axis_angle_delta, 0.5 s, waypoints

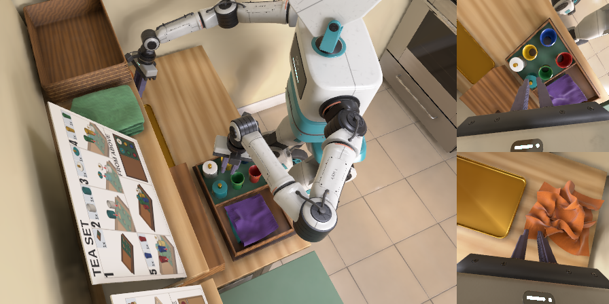R 723 -211 20, 35 21 -91, 50 -87 0, 24. L 375 239 160, 14 -3 -99, -97 17 -14, 20. Base. Camera 437 776 1230, -6 -49 -87, -100 7 3

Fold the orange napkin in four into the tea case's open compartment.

right position: 0.1 0.1 -0.4; rotation: -0.34 -0.53 -0.78 0.1
left position: 0.0 0.0 0.0
base: 0.0 0.0 0.0
